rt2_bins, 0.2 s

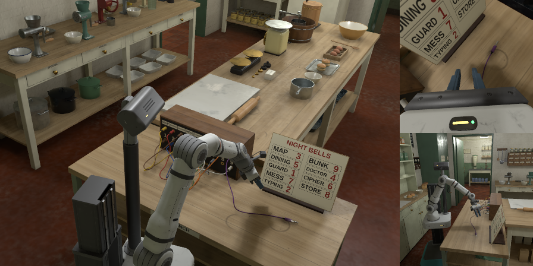R 358 539 131, 50 27 -82, 47 -88 0, 27. Base. Camera 412 -926 1297, -19 82 -54, 96 26 6

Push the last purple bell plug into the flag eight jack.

0 165 112 116 131 121 89 193 128 128 128
